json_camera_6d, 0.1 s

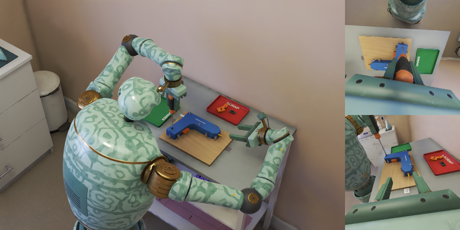R 265 70 1910, -73 -9 68, 60 -56 57, 56. L 2 -42 1916, 0 71 70, -69 -51 52, 31. Base. Camera 1514, 0 -71 -70
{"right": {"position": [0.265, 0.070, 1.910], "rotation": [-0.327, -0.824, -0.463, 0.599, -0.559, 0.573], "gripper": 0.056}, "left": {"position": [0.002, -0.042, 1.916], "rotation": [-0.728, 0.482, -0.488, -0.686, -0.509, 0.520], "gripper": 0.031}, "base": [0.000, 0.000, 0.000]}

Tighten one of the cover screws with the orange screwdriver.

{"right": {"position": [0.265, 0.070, 1.910], "rotation": [-0.327, -0.824, -0.463, 0.599, -0.559, 0.573], "gripper": 0.056}, "left": {"position": [0.004, -0.037, 1.918], "rotation": [-0.975, 0.156, -0.158, -0.222, -0.684, 0.695], "gripper": 0.000}, "base": [0.000, 0.000, 0.000]}
